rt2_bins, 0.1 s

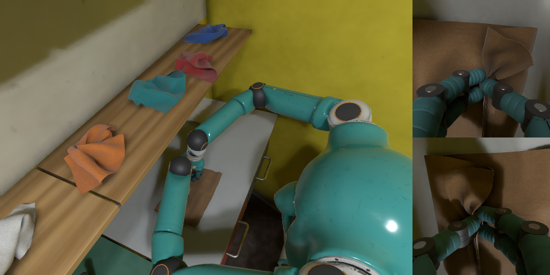R 535 -89 842, 24 1 -97, -97 0 -24, 0, tips 0 -10 145, 12 4 146, -12 4 147. L 535 31 843, 26 0 -97, 97 0 26, 0, tips 0 9 146, 12 -3 147, -12 -4 147. Base. Camera 173 393 1659, 34 -61 -71, -91 -42 -7

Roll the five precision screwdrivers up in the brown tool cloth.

0 127 128 128 128 128 128 231 128 125 129 128 132 128 128 132 128 127 128 128 128 128 128 233 128 132 128 128 124 128 128 124 128 128 128 128
